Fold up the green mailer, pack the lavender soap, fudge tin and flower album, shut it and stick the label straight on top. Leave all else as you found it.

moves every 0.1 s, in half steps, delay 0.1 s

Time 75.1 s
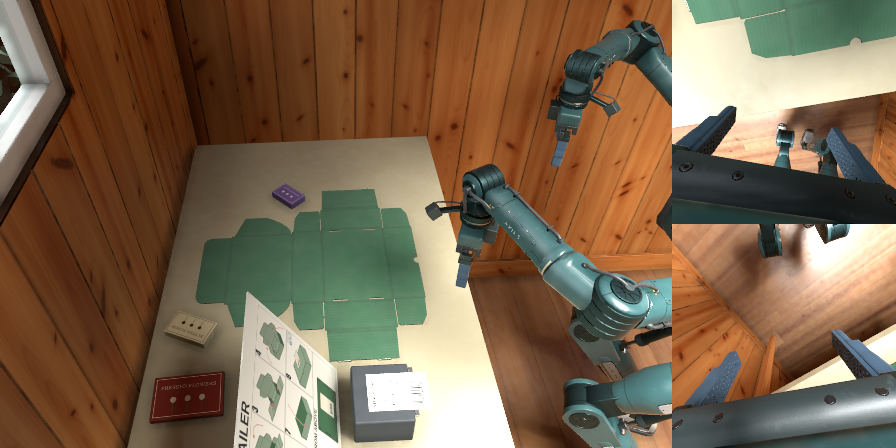C543 R629702531500600500465500406110e681658584 L564719455500600500535500594110e604675393

hold
R500496500 L500496500
R500484500e500484500 L500484500e500484500
R500466500e500466500 L500466500e500466500
R500452500e500454500 L500452500e500454500
R500446500e501452498 L500444500e500452500
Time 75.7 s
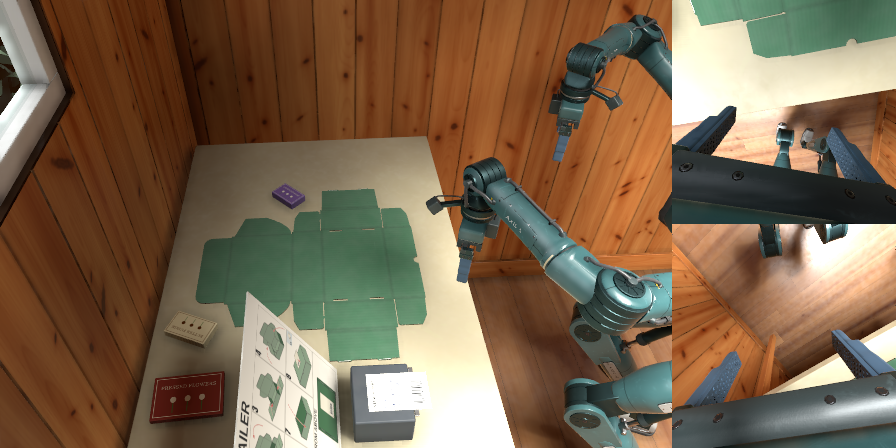C543 R629695531500600500465500406110e681652583 L564712455500600500535500594110e604669393

R500450500e501454498 L500450500e500454500
R500456500e500458500 L500456500e500458500
R500460500e500458500 L500460500e500458500
R500460500e500458500 L500460500e500458500
R500460500e500460500 L500460500e500458500
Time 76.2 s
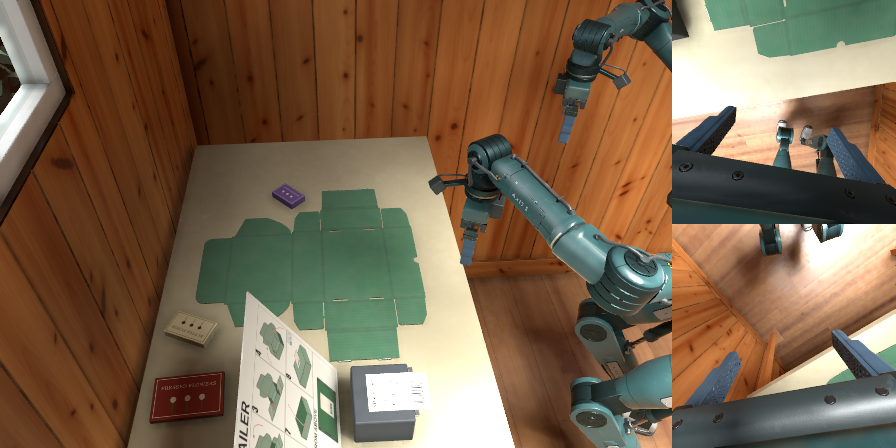C543 R629683531500600500465500406110e682641583 L564700455500600500535500594110e604657393

R500466500e499462502 L500466500e500462500
R500480500e499472502 L500480500e499472497
hold
hold
hold
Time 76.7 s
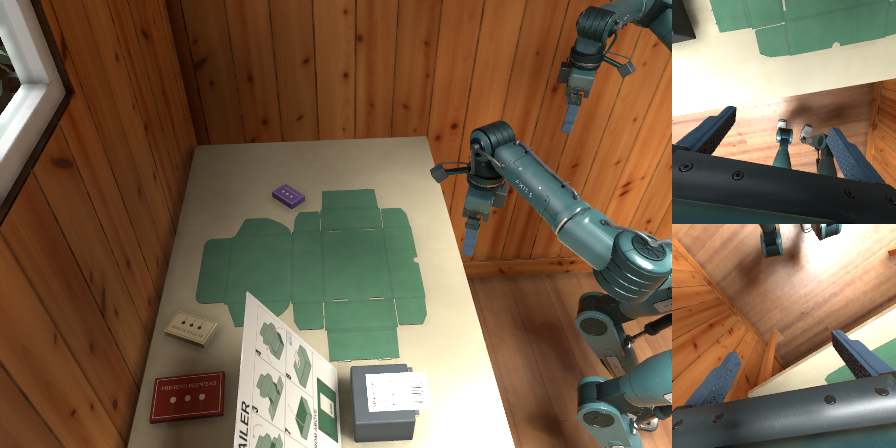C543 R629679531500600500465500406110e681635584 L564696455500600500535500594110e604652393

hold
hold
B503499502
B510498507
B521495515
B532493522
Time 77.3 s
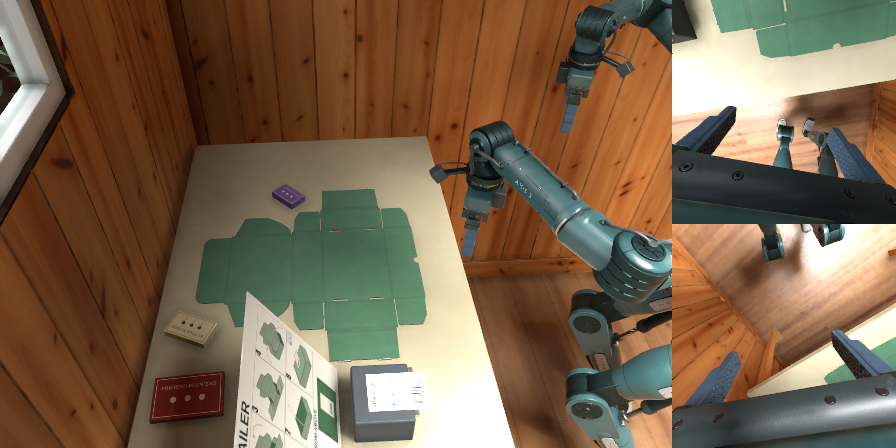C543 R627678531500600500466500406110e676635585 L563695455500600500534500594110e602652393

B542491529
B550489535
B557488540
B563487543
B566487546
